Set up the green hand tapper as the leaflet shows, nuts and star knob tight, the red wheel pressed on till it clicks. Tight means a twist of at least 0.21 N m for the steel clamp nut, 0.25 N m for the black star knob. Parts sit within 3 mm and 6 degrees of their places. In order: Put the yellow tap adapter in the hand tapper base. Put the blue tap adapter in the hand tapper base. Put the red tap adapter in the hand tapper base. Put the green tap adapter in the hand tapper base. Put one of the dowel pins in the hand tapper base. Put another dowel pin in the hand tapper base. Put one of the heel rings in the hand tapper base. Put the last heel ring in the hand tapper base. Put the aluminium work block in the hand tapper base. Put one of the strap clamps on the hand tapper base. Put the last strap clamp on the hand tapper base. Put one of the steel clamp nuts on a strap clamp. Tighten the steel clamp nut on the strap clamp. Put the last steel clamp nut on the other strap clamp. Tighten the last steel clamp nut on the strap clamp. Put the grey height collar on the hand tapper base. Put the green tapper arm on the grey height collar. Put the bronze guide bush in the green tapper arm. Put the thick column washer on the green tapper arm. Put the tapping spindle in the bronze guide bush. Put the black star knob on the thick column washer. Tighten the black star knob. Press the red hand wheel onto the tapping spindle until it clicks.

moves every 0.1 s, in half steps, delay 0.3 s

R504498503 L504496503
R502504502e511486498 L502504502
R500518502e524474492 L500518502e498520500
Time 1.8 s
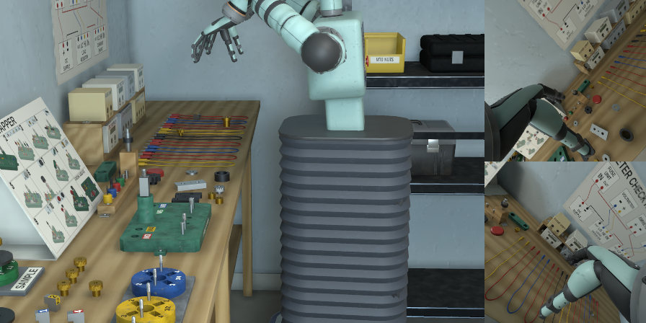C515 R482577859500600500401500516080t513490603i518589604m503590605e500525930 L478572778500600500599500484081t513510603i518411604m503411605e542562722

R502530502e526480491 L502530502e496534501
R504530503e524490490 L502530500e496538501
R504518501e522490490 L504518501e498528502
R504502501e520484491 Le502512500
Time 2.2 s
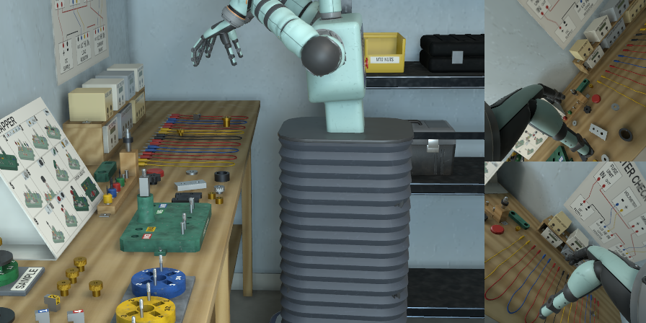C515 R482582859500600500401500516080t513490603i518589604m503590605e504521928 L478577778500600500599500484081t513510603i518411604m503411605e542566722

hold
hold
hold
hold
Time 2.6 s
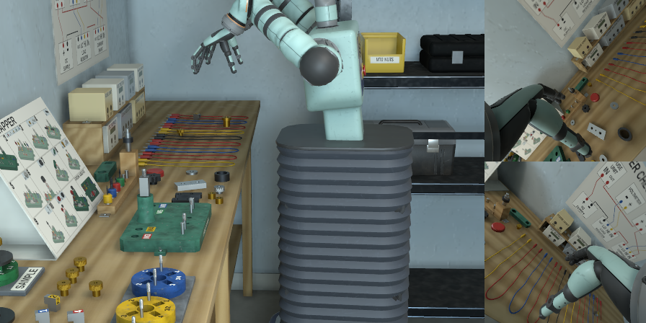C515 R482584859500600500401500516080t513490603i518589604m503590605e508519927 L478579778500600500599500484081t513510603i518411604m503411605e542569722

hold
R504500501496502497500
R510502500491504492500e499502506
R514504499486506487500e500502510
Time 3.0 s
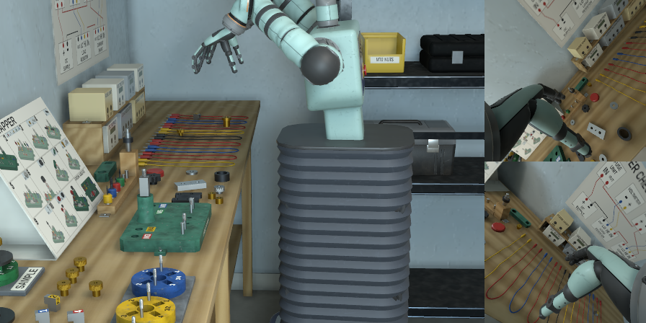C515 R482585859500600500401500516080t513490603i518589604m503590605e508519927 L478579778500600500599500484081t513510603i518411604m503411605e542569722

R519508495479512480500e497508516
R524510490471516472500e496512522
R529506485463522467500e497514528
R532502480457528459500e498516532
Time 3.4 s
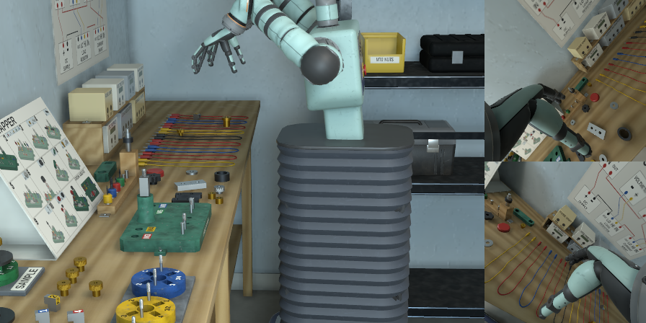C515 R484586858508599492402510519080t513490603i518589604m503590605e508519929 L478579778500600500599500484081t513510603i518411604m503411605e542569722

R533492474450534454500e499520536
R533478467443542447500e498524542
R527464464438550440500e499526547
R515446464433558433500e503526549
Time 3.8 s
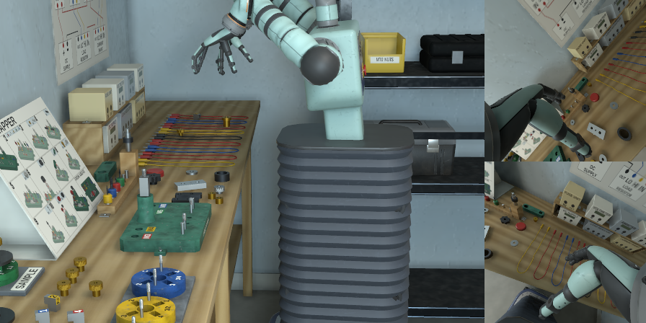C515 R492587851533583455418549530080t513490603i518589604m503590605e507523937 L478579778500600500599500484081t513510603i518411604m503411605e542569722

R496428469430566426500e507530552
R471414478428574419500e508534554
R444406496425580413500e512536557
R415404519423586408500e516536556
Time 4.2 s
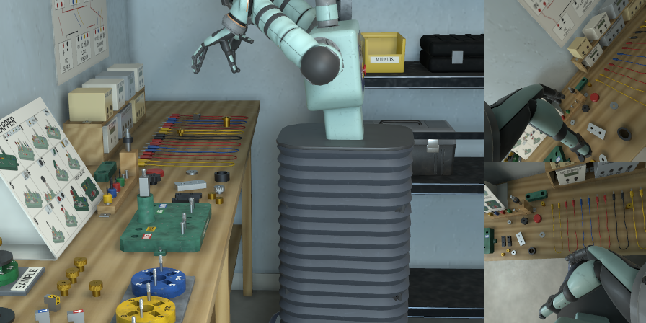C515 R495574841532530410469593520080t513490603i518589604m503590605e508528947 L478579778500600500599500484081t513510603i518411604m503411605e542569722

R391414549424590405500e520538557
R375432581425590401500e522540555
R366458609423592398500
R369490634425594401500
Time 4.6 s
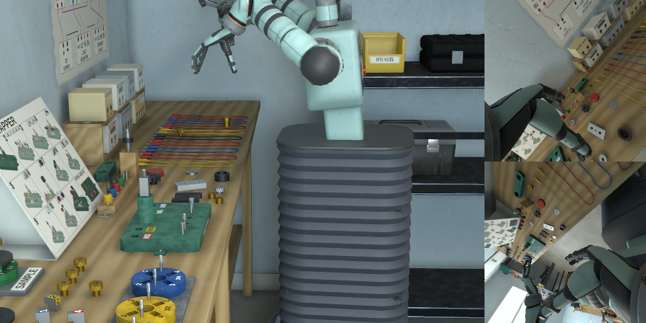C515 R474552844467475409534587464080t513490603i518589604m503590605e512535959 L478579778500600500599500484081t513510603i518411604m503411605e542570722

R386520654427592401500e532532545
R411546660427590403500
R441566656428586405500
R470574641431580412500e531522530
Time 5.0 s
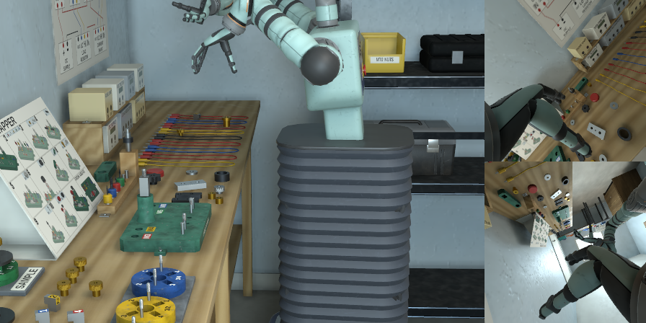C515 R443550874405494470529518406080t513490603i518589604m503590605e518542970 L478579778500600500599500484081t513510603i518411604m503411605e542569722

R495578623434574417500e528522526
R516582609441570422500e527518521
R533578594448566429500e529512520
R543570577455560437500e525512517
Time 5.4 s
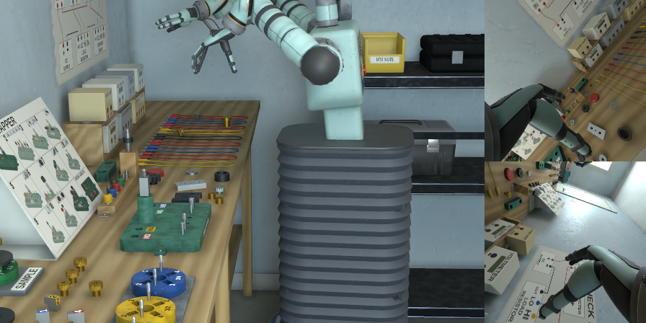C515 R434568906420558513463469413080t513490603i518589604m503590605e525547977 L478579778500600500599500484081t513510603i518411604m503411605e542569722

R549560562462554442500e522512514
R550550548467546449500e519506510
R546540535474538456500e515504507
R542530526480532464500e509508506
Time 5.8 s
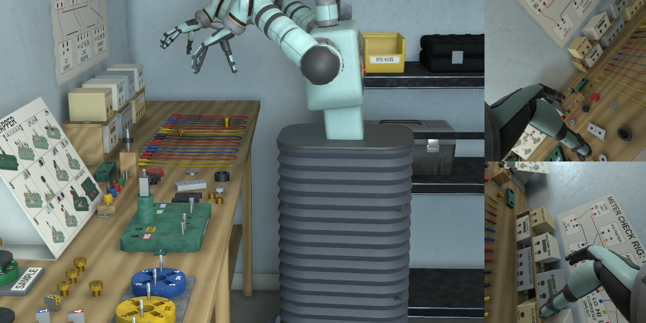C515 R443586924466593513416476452080t513490603i518589604m503590605e531551981 L478579778500600500599500484081t513510603i518411604m503411605e542569722

R535520519485524473500
R524510513491516482500
R515506507496508489500
hold
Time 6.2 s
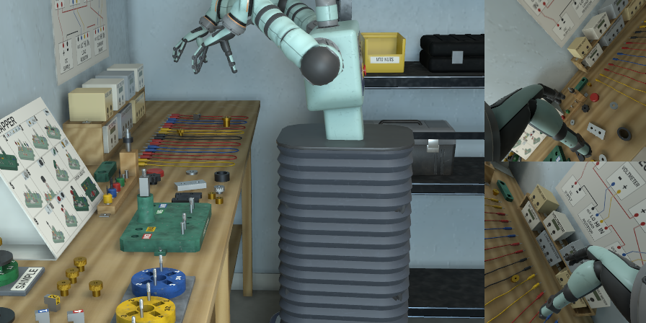C515 R453594930495600502403496477080t513490603i518589604m503590605e535552983 L478579778500600500599500484081t513510603i518411604m503411605e542570722

hold
hold
hold
R504496501
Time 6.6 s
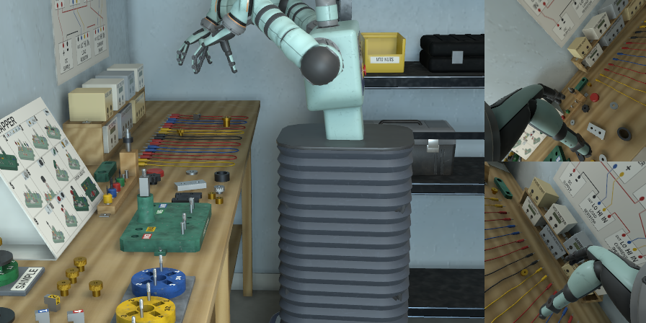C515 R455595931500600500402500481080t513490603i518589604m503590605e535551983 L478579778500600500599500484081t513510603i518411604m503411605e542570722

R504494501
R504494501
hold
hold
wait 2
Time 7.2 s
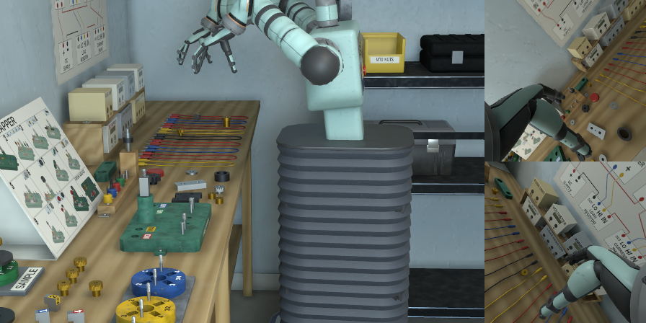C515 R455594931500600500402500481080t513490603i519589604m504590605e536551983 L478579778500600500599500484081t513510603i518411604m503411605e542570722

Ri501500500m501500500
Ri502500500
Rm502500500
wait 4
R491502494t500502501i500494501m500497500 L493504495500504500500
R476508487t500508501i500489501m500492500 L482514487500508500500
R457516480t500512501i500486501m500488500 L468524478500512500500
R442524471t500512501i500488500m500488500 L455534471500518502500
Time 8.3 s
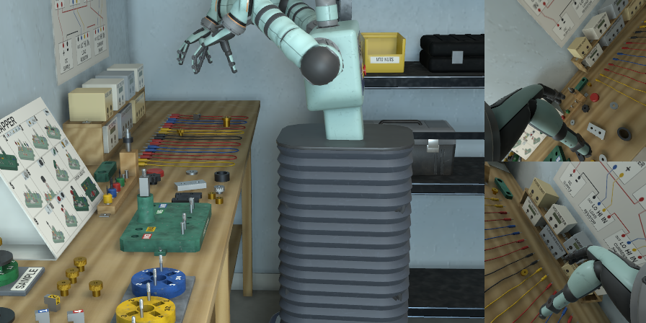C515 R454595931500600500402500481080t513490603i520588605m505589605e534552983 L477580777500600500599500483081t513510603i518411604m503411605e542570722

R429530464i500489500m500488500 L441542465500522502500
R420532461500502502500t500506499i500489500m500488500 L436548460500524500500
R421532463t500503498i500494500m500488500 L438546460500524502500
R427528466t500507499i500495500m500495500 L444542463500522502500
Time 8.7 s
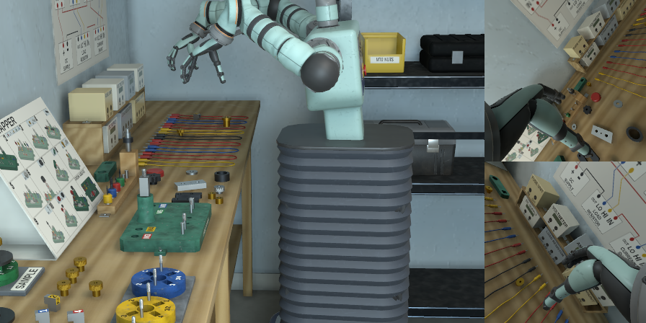C515 R442600924501600500402501481058t513503606i520572605m505576605e521555977 L467588771501600500595500470081t513510603i518411604m503410605e541575722

R442522471t500510500i500497500m500495500 L455534471500518502500
R457518480t500504500i500496500 L466524477499514504500
R472512487t501515498i500490498m500490498 L478514486
R483506493t500502500i500499500m500498500 L489506494500502502500
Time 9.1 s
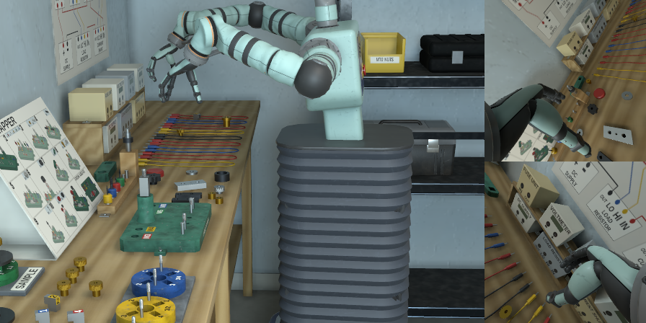C515 R425607916501600500402501481043t513510605i520564606m505566605e507560967 L454598762501600500589499455081t513510603i518411604m503410605e537577722

Rt500508499i500497499m500496499 L496500497
R500498500t499498501i500504501m500503501
hold
hold
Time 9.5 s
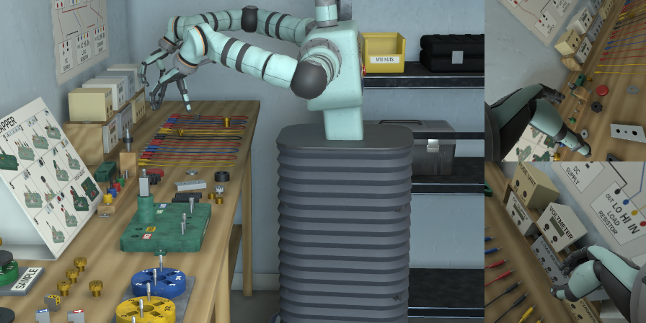C515 R420609914500600500402500481030t513517604i520560605m505560605e503562963 L450601760500600500587500451081t513510603i518411604m503410605e535577723

hold
Ri500501500
L506496503
L506494503
R504496503 L506494503
L504494503
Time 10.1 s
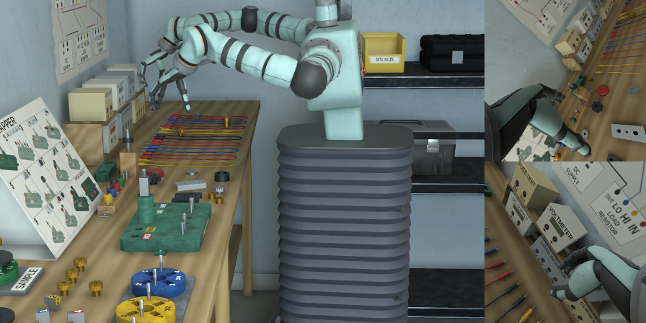C515 R420609914500600500402500482033t513516605i520562606m505562605e503562963 L450601760500600500587500452081t513510603i518411604m503410605e535578723

hold
hold
hold
B499504500
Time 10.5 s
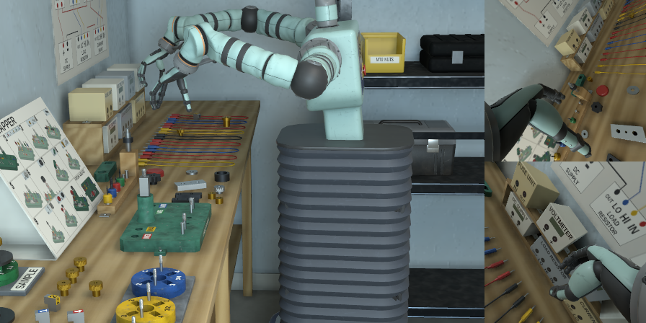C515 R420609914500600500402500482034t512516605i520563605m505562605e503562963 L450600760500600500587500452081t513510603i518411604m503410605e535578723

B498510501
B497516501
B496522501
B496528502
B495533503
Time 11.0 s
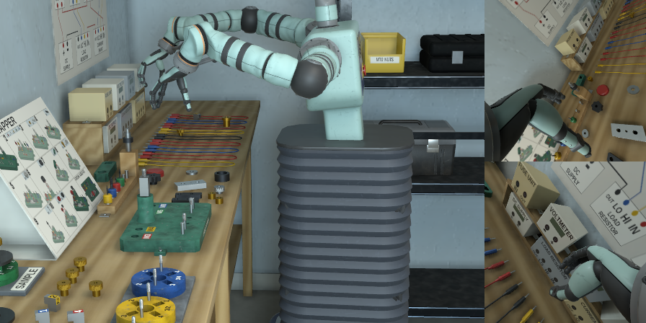C515 R420610912500600500402500481034t512516605i520563605m505562605e503562959 L451600758500600500588500452081t513510603i518411604m503410605e536578718

B493538503
B492543503
B492548503
B491552503
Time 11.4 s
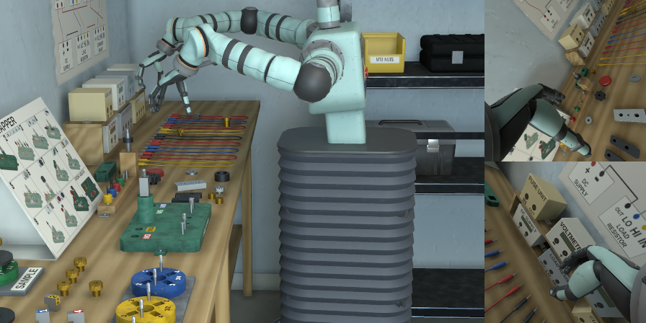C515 R420609896500600500402500481034t512516605i520563605m505562605e502562943 L451600743500600500588500452081t513510603i518411604m503410605e537578704

B490556504
B489560504
B489563504
B489565505
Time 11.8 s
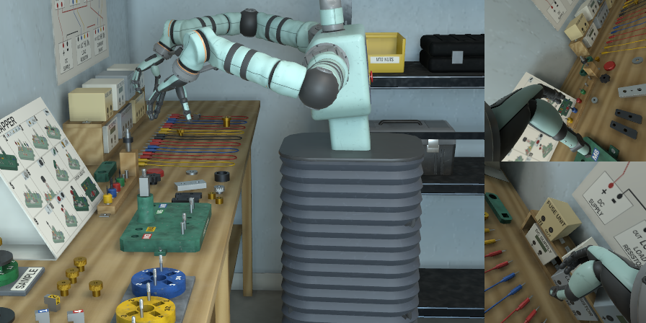C515 R420609876500600500402500480034t512516605i520563605m505562605e502562926 L453600723500600500588500453081t513510603i518411604m503410605e538578687

B488567505
B488569504
B488570504
B487570505
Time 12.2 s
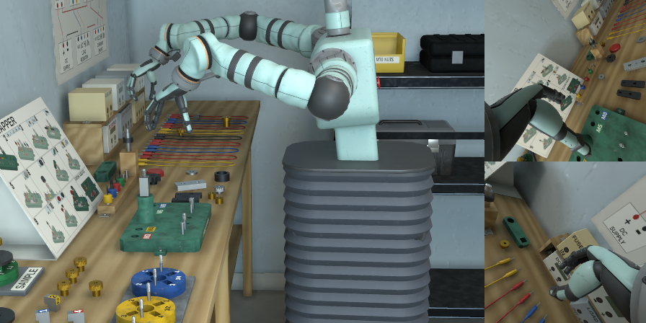C515 R420609841500600500402500478034t512516605i520563605m505562605e501562889 L455600689500600500589500454081t513510603i518411604m503410605e542578650

B487570505
B488569505
B488568505
B488567505
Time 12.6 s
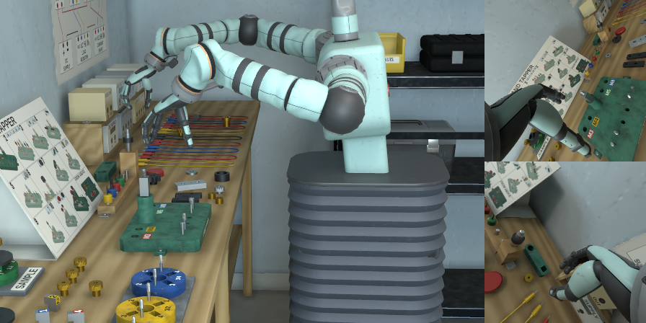C515 R421609807500600500403500477034t512516605i520563605m505562605e502562856 L458600655500600500590500456081t513510603i518411604m503410605e546578618

B489565504
B489562504
B489559504
B490555504
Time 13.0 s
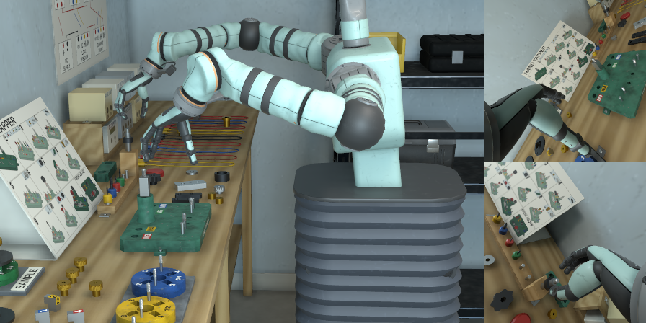C515 R422609774500600500403500476034t512516605i520563605m505562605e502562825 L462600622500600500590500457081t513510603i518411604m503410605e549577587

B491551504
B492547503
B493543502
B494538502
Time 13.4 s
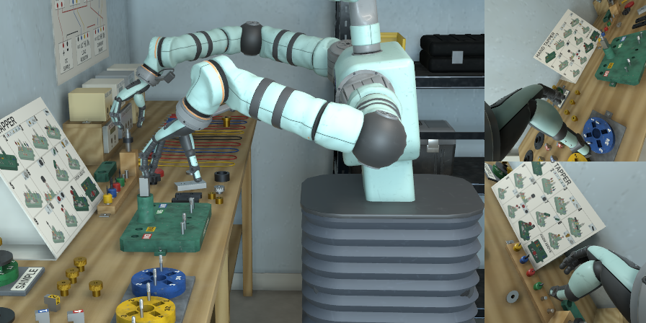C515 R424609746500600500403500474034t512516605i520563605m505562605e503562798 L465600595500600500591500458081t513510603i518411604m503410605e553577561

B494532503
B495526502
B496521501
B497515501
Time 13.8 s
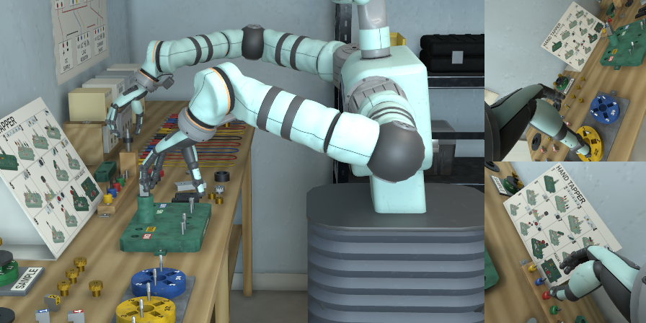C515 R425609728500600500404500474034t512516605i520563605m505562605e504562784 L467600577500600500591500459081t513510603i518411604m503410605e555577547

B499509501
hold
hold
hold
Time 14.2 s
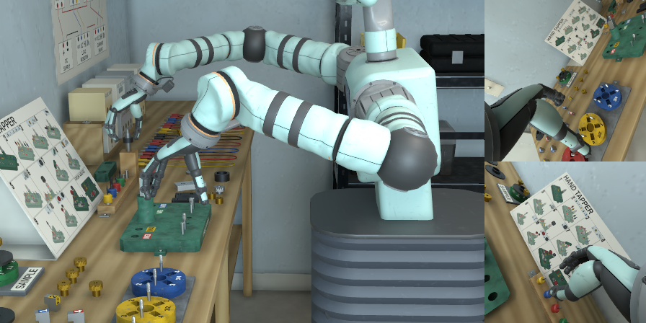C515 R426609717500600500404500473034t512516605i520563605m505562605e504562773 L469600566500600500591500459081t513510603i518411604m503410605e557577536

hold
hold
hold
hold
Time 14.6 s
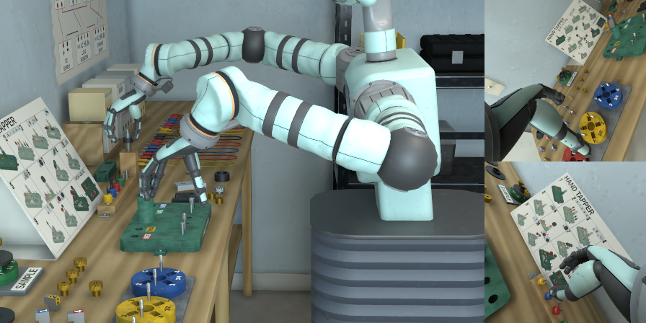C515 R426610717500600500404500473034t512516605i520563605m505562605e504562773 L469600567500600500591500459081t513510603i518411604m503410605e557577536

hold
hold
hold
R498508502
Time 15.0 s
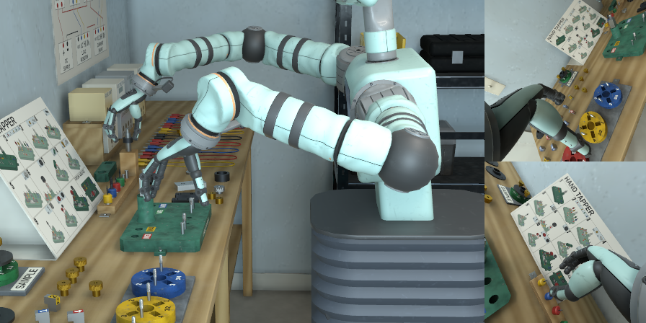C515 R426609716500600500404500473034t512516605i520563605m505562605e504562773 L469600566500600500591500459081t513510603i518411604m503410605e557578536

R489520504
R480536507
R472550507
R468558508
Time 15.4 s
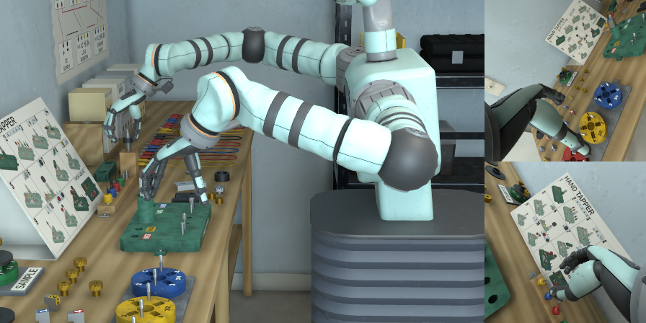C515 R425611717500600500404500473034t512516605i520563605m505562605e503564772 L469600566500600500591500459081t513510603i518411604m503410605e557577536

R468560508
R472550507500498502500
R480538507
R487526506
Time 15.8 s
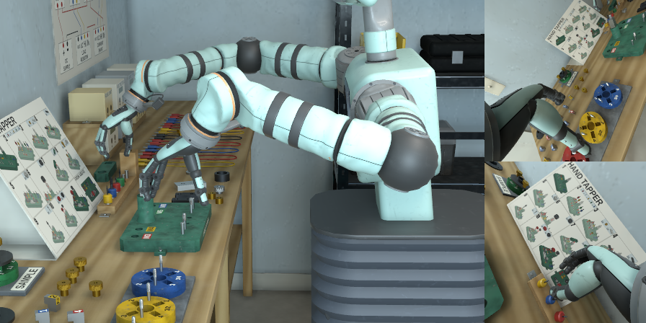C515 R418623718501600500404501473034t512516605i520563605m505562605e499572767 L469600566500600500591500459081t513510603i518411604m503410605e557577536

R493514503
R497504504
R502500502
hold
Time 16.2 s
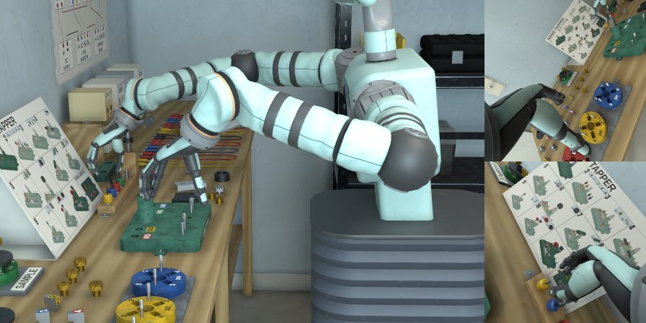C515 R413631718500600500404500472034t513516605i520563605m505562605e498577764 L469600566500600500591500459081t513510603i518411604m503410605e557578536

hold
hold
R502508500
R502524500
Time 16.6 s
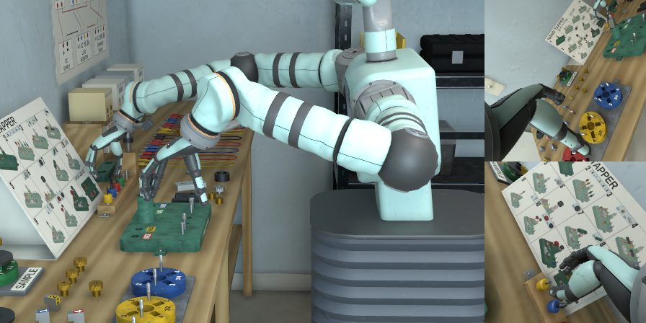C515 R413632719500600500404500472034t513516605i520563605m505562605e498577764 L469600566500600500591500459081t513510603i518411604m503410605e557578536

R502538500
R502548500
R502542500
R504532501
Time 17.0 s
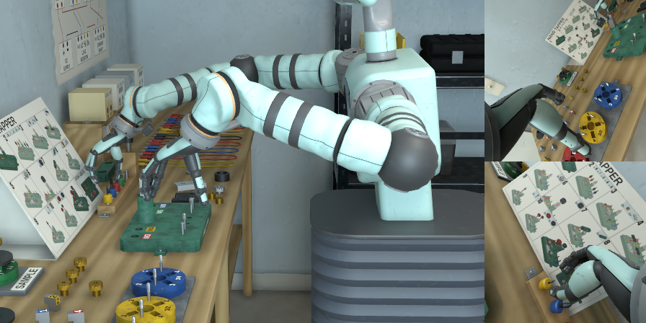C515 R413638718500600500404500472034t513516605i520563605m505562605e498581763 L469600566500600500591500459081t513510603i518411604m503410605e557577536

R504520501
R504514501
hold
R502500502
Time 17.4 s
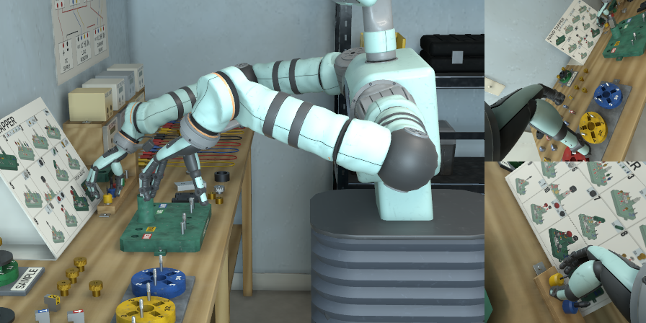C515 R413646718500600500404500472034t513516605i520563605m505562605e497585762 L469600566500600500591500459081t513510603i518411604m503410605e557578536

hold
hold
hold
Rt500507500i500495500m500495500
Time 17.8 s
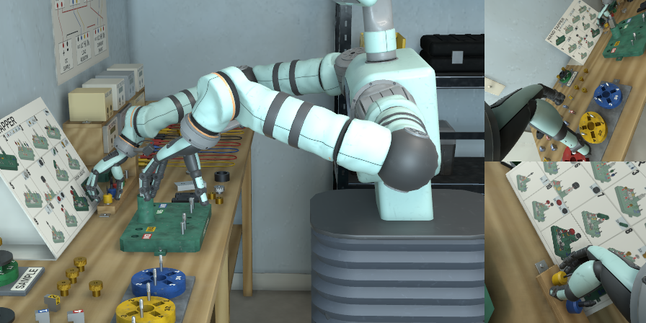C515 R413647718500600500404500472034t513516605i520563605m505562605e497586762 L469600566500600500591500459081t513510603i518411604m503410605e557578536

hold
Ri500494500m500495500
Rt500506500i500494500m500495500
Rt500505500i500494500m500495500
Rt500506500i500494500m500495500
Rt500501500i500494500m500499500
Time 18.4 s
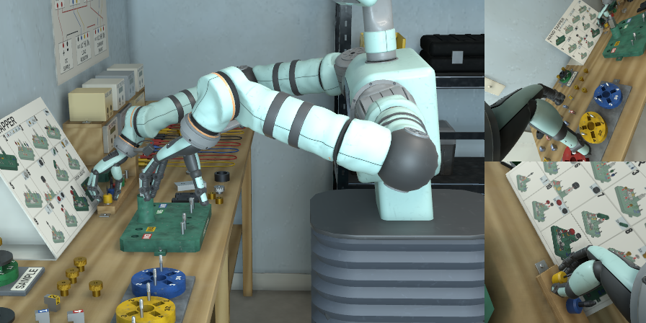C515 R413647718500600500404500472022t513522605i520557606m505557605e497586762 L469600566500600500591500459081t513510603i518411604m503410605e557577536

Rt500505498i500498499m500498499
Rt501510497i499497498m500497498
Rt501512496m500496498
R504496501t501509498m500497499
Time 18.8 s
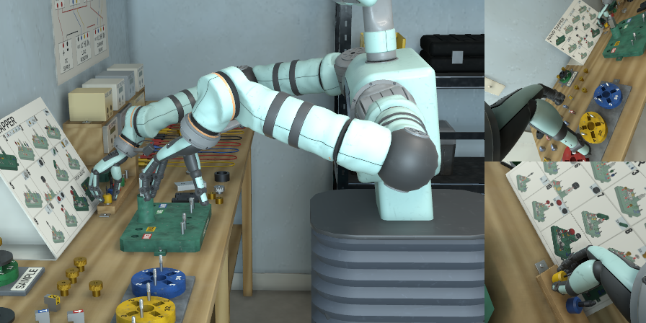C515 R413647718500600500404500472017t512524606i520552606m505554606e497586762 L469600566500600500591500459081t513510603i518411604m503410605e557577536

hold
Ri500496499m500496499
hold
hold
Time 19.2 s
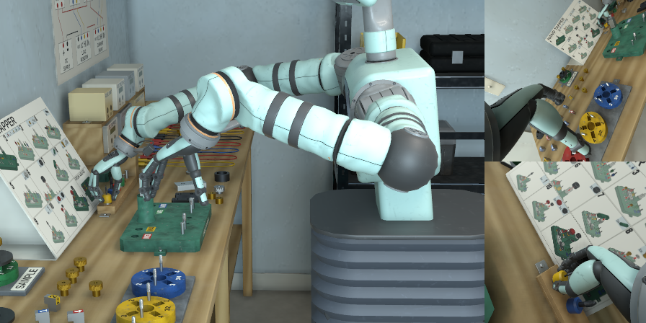C515 R413647718500600500404500472015t513526605i520553605m505554605e497586762 L469600566500600500591500459081t513510603i518411604m503410605e557578536

R502486500i499495499
R502474500t501509497
R504462499500498500500e498476502
R507452495502496498500
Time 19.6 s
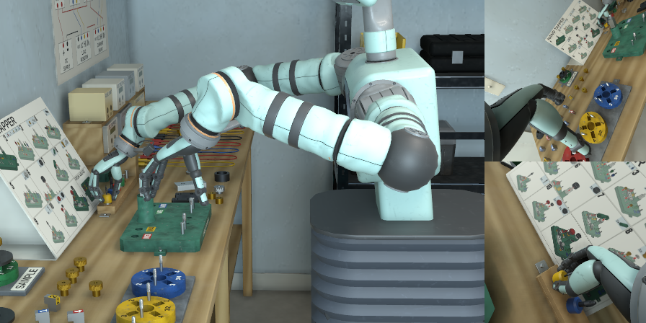C515 R413647718500600500404500472015t513526605i520553605m506554605e497585762 L469600566500600500591500459081t513510603i518411604m503410605e557578536

R515440476503494496500
R523432455501492496500
R530434438503488496500
R536440425503488494500
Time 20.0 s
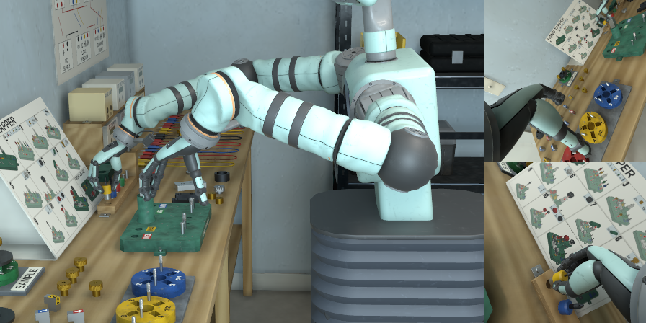C515 R414638717501600501405501470015t513526604i520553605m506554606e497579762 L469600566500600500591500459081t513510603i518411604m503410605e557578536

R542448416501488494500
R543452412501488494500
R540452414501490494500
R541454412503488496500e487464451
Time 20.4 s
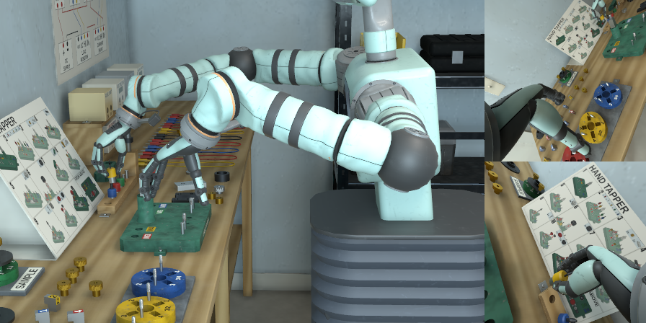C515 R421625702504600503407504462015t513526604i520553605m506554606e495571758 L469600566500600500591500459081t513510603i518411604m503410605e557577536

R543462410503488496500
R545476413501488494500
R539512424501488494500
R529548440501488494500
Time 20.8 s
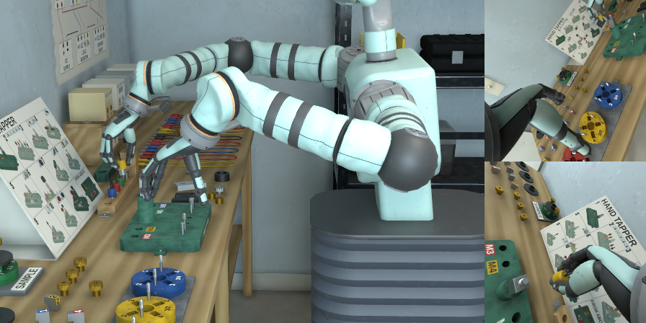C515 R430615682506600506412508454015t513526604i520553605m506554606e493564748 L469600566500600500591500459081t513510603i518411604m503410605e557577536

R516576468501490494500
R506586491501490496500
R504576503498490498500
R504558503498494498500t501508498m499495498
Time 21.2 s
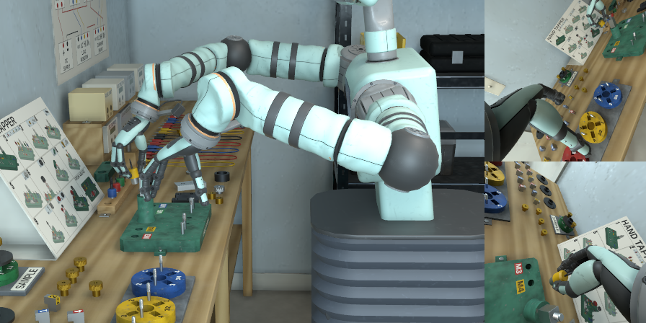C515 R438621666511599508417513447015t513526604i520553605m506554606e490569739 L469600566500600500591500459081t513510603i518411604m503410605e557577536

R504538503500496498500
R502522500
R502510500
hold
